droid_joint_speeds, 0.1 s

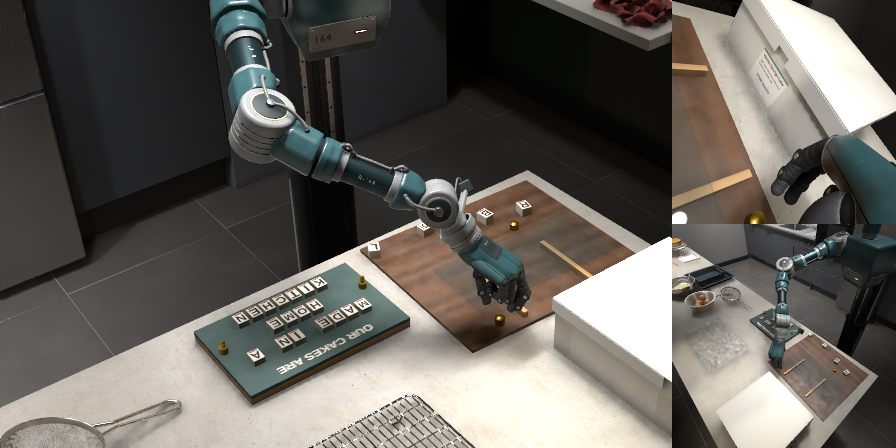R joints 74 10 -108 71 64 -30 26, 585 137 63, 0 1 -100, 63 77 1, 30, tips 15 24 125, 24 69 125, 6 69 125, -10 40 66, -22 39 60. Torso joints 891. Base. Camera 1938 -491 1268, -80 20 -57, 29 95 -7

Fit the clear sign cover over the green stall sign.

[-0.09, -0.05, -0.01, -0.10, -0.04, 0.05, -0.02, 0.69, 0.000, 0.000, 0.000, 0.000, 0.000, 0.000, 0.000, 0.000, 0.000, 0.000, 0.000, 0.000, 0.000, 0.000, 0.000, -0.001, 0.000, 0.000, 0.00]
